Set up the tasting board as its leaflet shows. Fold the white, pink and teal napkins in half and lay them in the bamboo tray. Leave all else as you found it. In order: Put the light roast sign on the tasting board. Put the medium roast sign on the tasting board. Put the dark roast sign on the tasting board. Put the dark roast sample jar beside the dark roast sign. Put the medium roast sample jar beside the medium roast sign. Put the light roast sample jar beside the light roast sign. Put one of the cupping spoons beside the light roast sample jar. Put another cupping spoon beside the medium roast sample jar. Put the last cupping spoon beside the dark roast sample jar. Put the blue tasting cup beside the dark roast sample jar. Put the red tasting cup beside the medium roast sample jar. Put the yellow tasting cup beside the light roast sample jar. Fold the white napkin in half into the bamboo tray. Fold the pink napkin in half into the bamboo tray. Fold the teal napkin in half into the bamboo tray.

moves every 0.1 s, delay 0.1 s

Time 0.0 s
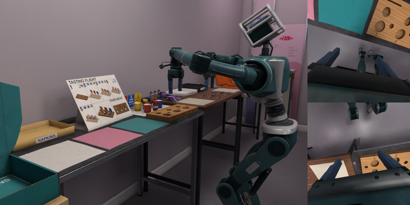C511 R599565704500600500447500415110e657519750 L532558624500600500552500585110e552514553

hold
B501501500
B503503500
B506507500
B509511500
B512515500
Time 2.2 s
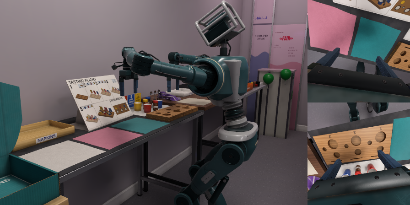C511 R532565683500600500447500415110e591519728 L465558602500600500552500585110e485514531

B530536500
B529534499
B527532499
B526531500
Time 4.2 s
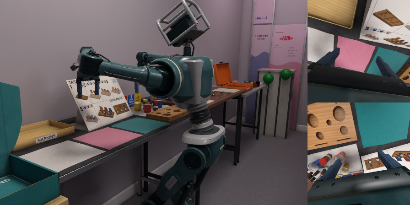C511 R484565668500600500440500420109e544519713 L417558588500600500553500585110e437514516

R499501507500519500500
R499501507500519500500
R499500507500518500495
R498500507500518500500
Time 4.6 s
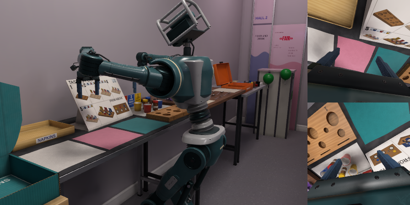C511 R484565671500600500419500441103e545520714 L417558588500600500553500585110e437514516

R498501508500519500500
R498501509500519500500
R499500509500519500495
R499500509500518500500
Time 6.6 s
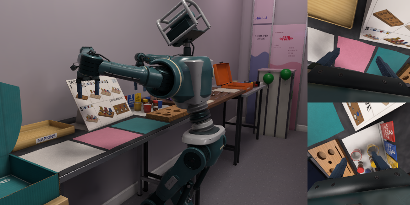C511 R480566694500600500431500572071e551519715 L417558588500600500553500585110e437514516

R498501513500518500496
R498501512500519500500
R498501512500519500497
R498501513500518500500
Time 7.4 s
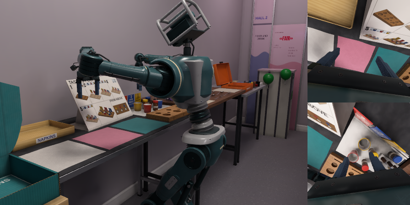C511 R478567706500600500481500598056e552519715 L417558588500600500553500585110e437514516

R497500513500518500497
R497500513500518500500
R498501513500519500496
R498501513500519500500
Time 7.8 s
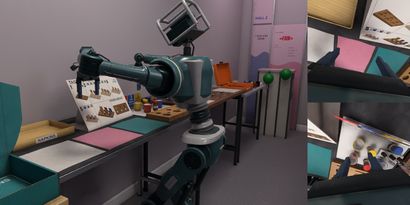C511 R477567711500600500509500600049e552519715 L417558588500600500553500585110e437514516

R497501513500518500497
R497500512500518500500e499497499
R498500512500519500496e498496499
R498500512500519500500
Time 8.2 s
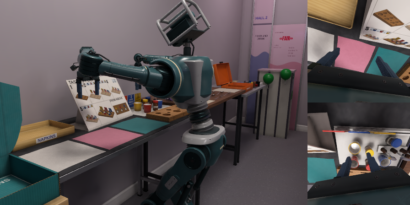C511 R476567717500600499537501593042e551519715 L417558588500600500553500585110e437514516

R497501512500518500497
R497501512501519500500
R498501512501519500497
R498501512500518500500
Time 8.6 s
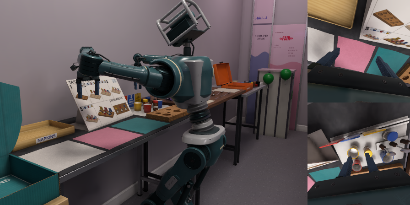C511 R475567722500600500562500578036e550519715 L417558588500600500553500585110e437514516

R497501512500518500500
R497501511500518500500
R498500511500518500500
R499500511500519500500
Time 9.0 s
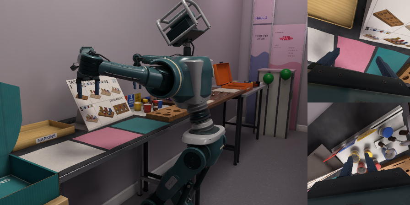C511 R474568727500600499582500558036e548519714 L417558588500600500553500585110e437514516

R498500511500519500500
R498501510500519500500
R498501510500519500500
R498500510501518500500
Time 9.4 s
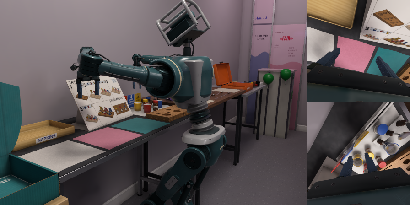C511 R474568731500600499594500535036e546519714 L417558588500600500553500585110e437514516

R498500510501518500500
R498500509500519500500
R498501509500519500500
R498501509500518500500
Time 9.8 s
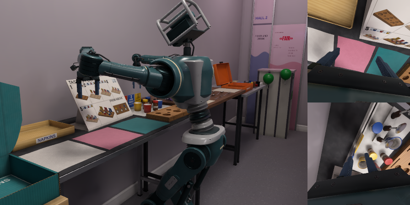C511 R473568736500600499600500504036e544519713 L417558588500600500553500585110e437514516

R498500508500518500500
R499500507500519500500
R499501507500519500500
R499501507500518500500
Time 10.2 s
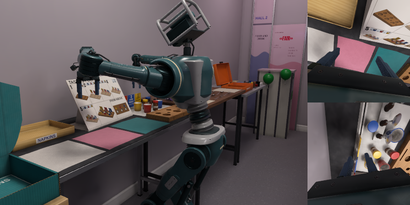C511 R472568740500600499597500475036e542519713 L417558588500600500553500585110e437514516

R498500507500518500500
R499500507500519500500
R499500505500517500500
R499500503500510500500
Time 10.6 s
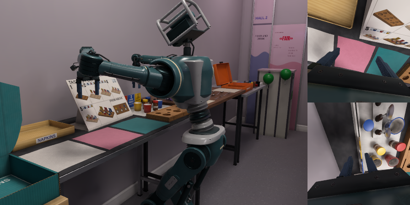C511 R472569743500600499586500449036e540520712 L417558588500600500553500585110e437514516

hold
hold
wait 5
R501502500
R501504499500501500497
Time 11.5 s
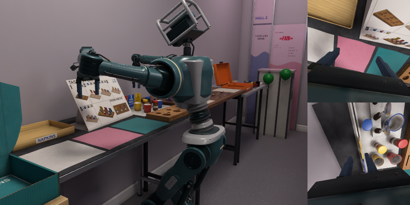C511 R472569743500600499583500444036e540520712 L417558588500600500553500585110e437514516

R502507499
R503509499501501500495
R505512499e505501504
R505514498500501499497
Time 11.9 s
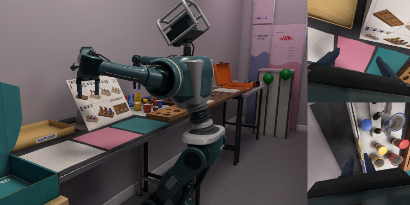C511 R472571743500600500582500443030e541521712 L417558588500600500553500585110e437514516

R503515498
R502516499
R501515500
R501515500500500500495
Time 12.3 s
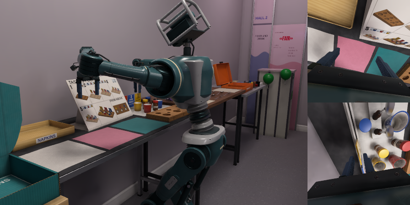C511 R474578742500600500582500443027e543523713 L417558588500600500553500585110e437514516

R500513500
R500512500
R500508500
R500504500
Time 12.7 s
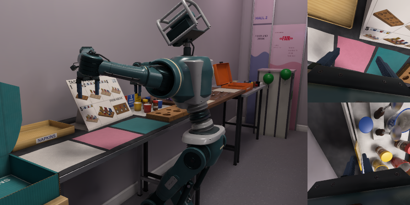C511 R474584742501600500582500443022e543525714 L417558588500600500553500585110e437514516

R500502500
hold
hold
hold
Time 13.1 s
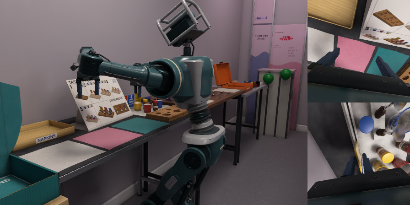C511 R474585742500600500582500443022e543526714 L417558588500600500553500585110e437514516

R500500500500500500494
hold
R500500500500500500494
R500500500500500500494
R500500500500500500495
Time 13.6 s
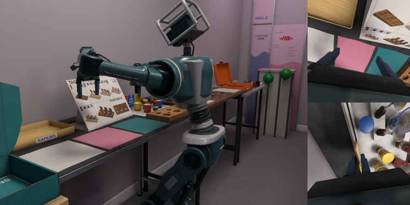C511 R474585742500600500582500443014e543526714 L417558588500600500553500585110e437514516

R500500500500500500497
R500500500500500500497
hold
hold
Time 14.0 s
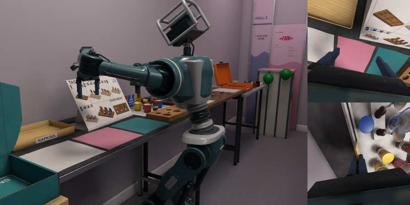C511 R474585742500600500582500443003e543526714 L417558588500600500553500585110e437514516

hold
R500497500500500500497
R500494500
R500488500
R500483500500500500504
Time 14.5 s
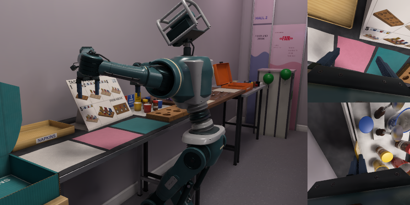C511 R474583742501600500582500443003e543525714 L417558588500600500553500585110e437514516

R500477500
R500473500
R500470500
R500470500
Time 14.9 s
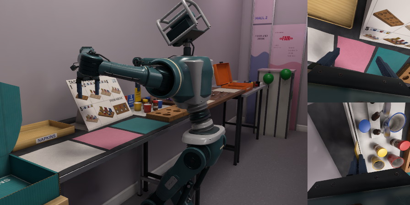C511 R474573742500600500582500443003e543521713 L417558588500600500553500585110e437514516

R500472498
R502475495
R505481490
R507486486
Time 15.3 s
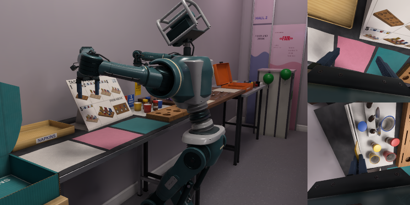C511 R475561740500600500582500442003e543516712 L417558588500600500553500585110e437514516

R509491482
R510495478
R512498475
R513499473
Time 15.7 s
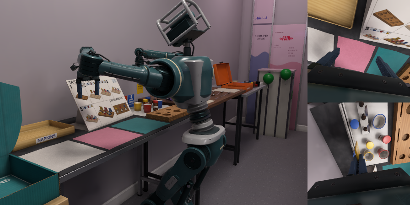C511 R479558732500600501582500443003e549515714 L417558588500600500553500585110e437514516

R513500472499501500500e518497503
R513501472
R513501472
R513501473
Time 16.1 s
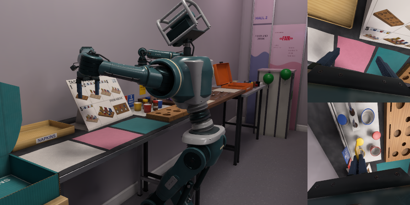C511 R484558720500600500581500442003e557514715 L417558588500600500553500585110e437514516

R513501473
R513500473
R513500472
R513500472499501500500
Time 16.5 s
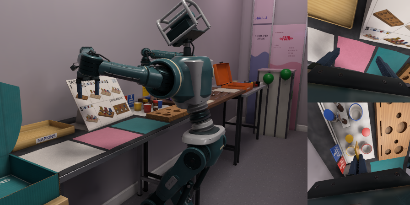C511 R490558708500600500581500442003e563514716 L417558588500600500553500585110e437514516

R513501473
R513501474
R513500472
R512500473
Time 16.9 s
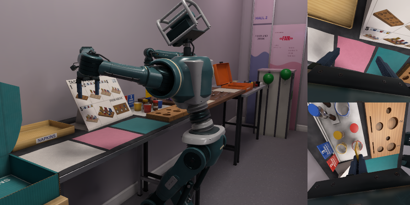C511 R495558695499600500581500441003e566515716 L417558588500600500553500585110e437514516

R513500473500501499500
R513501473
R512503475e501495499
R510506478
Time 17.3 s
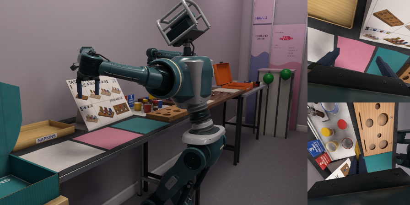C511 R500559683500600500580500440003e567514716 L417558588500600500553500585110e437514516

R508511482
R506516487
R504521492
R503523495
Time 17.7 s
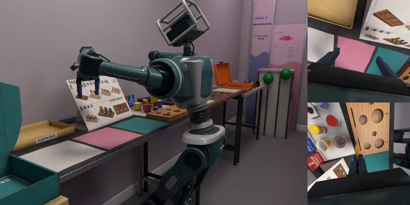C511 R503564676500600500580500440003e567514716 L417558588500600500553500585110e437514516

R501522498
R500518500
R500513500
R500507500
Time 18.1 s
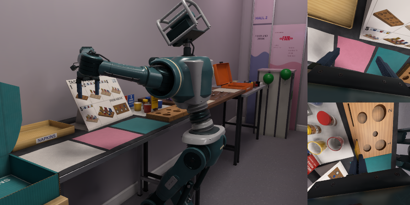C511 R504573675500600500580500440003e566517717 L417558588500600500553500585110e437514516

R500503500
hold
hold
R500502501
R500504501
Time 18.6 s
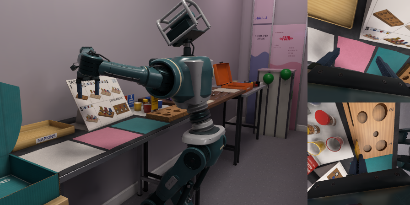C511 R504575675500600500580500440003e566518717 L417558588500600500553500585110e437514516

R500506501
R500508500
R500507500500501501500
R500505500
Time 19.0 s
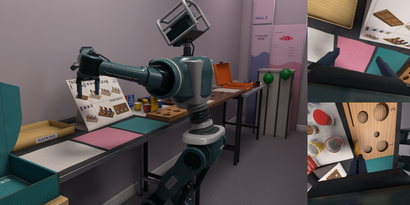C511 R504577676500600500580500440003e566519717 L417558588500600500553500585110e437514516

R500503501500500500500
hold
hold
hold
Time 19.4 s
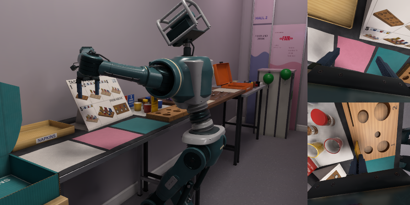C511 R504579676500600500580500440003e567520717 L417558588500600500553500585110e437514516

hold
R500501500
R500503500
R500504499
R500506500
R500508500
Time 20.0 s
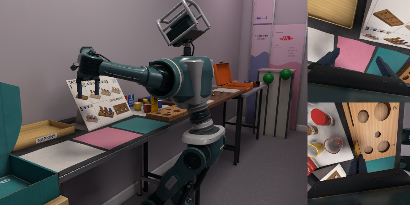C511 R504579676500600501580501440003e566520717 L417558588500600500553500585110e437514516

R500510500
R500513500
R501515500
R501516500
R501517500
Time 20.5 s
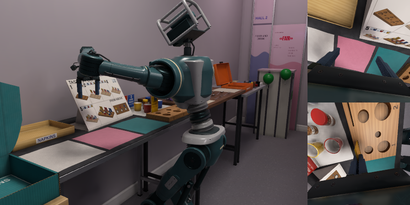C511 R504579676499600501580501440003e566520717 L417558587500600500553500585110e437514516

R501517500
R501517500500500499504
R501516500
hold
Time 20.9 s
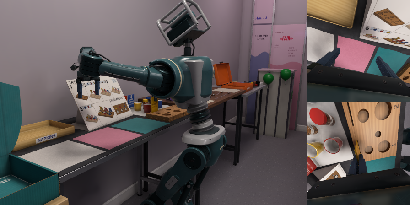C511 R504580676499600501580501440003e566521717 L417558587500600500553500585110e437515516

R501513501499500499500
hold
hold
hold
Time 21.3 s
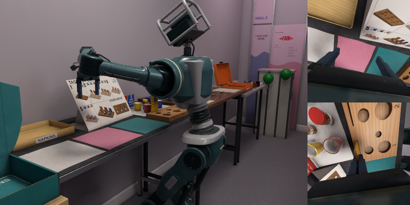C511 R504580676499600500580501440003e566521717 L417558587500600500553500585110e437515516

hold
R501511500
R501508500
R501505500
R501501500e501495500
R501499500e499496499
R501497500
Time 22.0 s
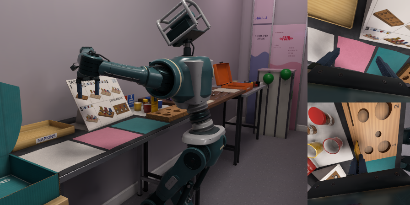C511 R504580676499600500580501440003e566520717 L417558588500600500553500585110e437515516

hold
hold
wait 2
R500501500
R500503500
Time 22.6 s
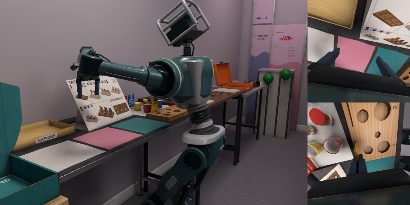C511 R504579676500600500580500440003e567520717 L417558588500600500553500585110e437514516

R500504500
R500503499
hold
R500502500
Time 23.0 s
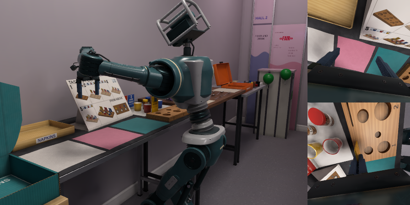C511 R504580676500600500580500440003e566520717 L417558588500600500553500585110e437514516

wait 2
R500501500
R500500500
R499499499
hold
R499499500
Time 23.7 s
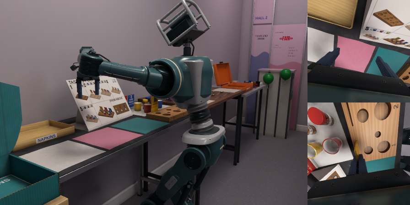C511 R504580675500600500580500440003e566520717 L417558588500600500553500585110e437514516

R500499500
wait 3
R500501500
R500502500
R500503500
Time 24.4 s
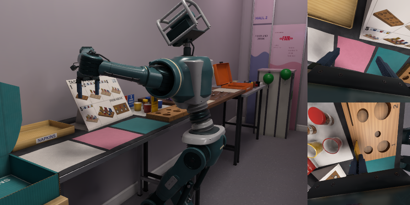C511 R504580675500600500580500440003e566520717 L417558588500600500553500585110e437514516

R500503500
R500503500
R500503500
hold
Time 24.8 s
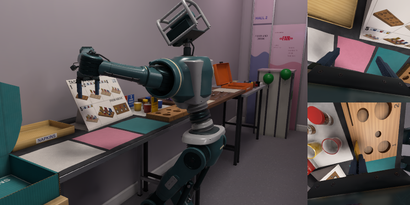C511 R504581675500600500580500440003e566521717 L417558588500600500553500585110e437514516

hold
hold
R500501500
R500502500
R500504500
